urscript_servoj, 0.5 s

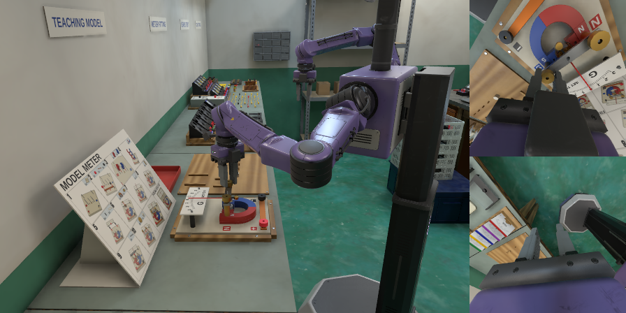R joints 157 51 34 119 -28 -93 -30, 420 -245 244, 0 0 -100, -97 -22 0, 35. L joints 149 107 33 124 -59 -123 -132, 370 417 101, 0 0 -100, 32 95 0, 26. Torso joints 728. Base. Camera -219 1217 558, 54 -77 -35, -82 -57 -2
servoj([2.7471, 0.8919, 0.5972, 2.0818, -0.4917, -1.6213, -0.5316]) # right
rq_move(161) # right
servoj([2.6080, 1.8647, 0.5705, 2.1684, -1.0285, -2.1407, -2.3037]) # left
rq_move(185) # left
set_torso([0.728])
set_base([0.000, 0.000, 0.0000])

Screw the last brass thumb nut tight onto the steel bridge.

servoj([2.6486, 1.8834, 0.5397, 2.1667, -1.0261, -2.1694, -2.7101]) # left
rq_move(254) # left
set_base([0.000, 0.000, -0.0001])
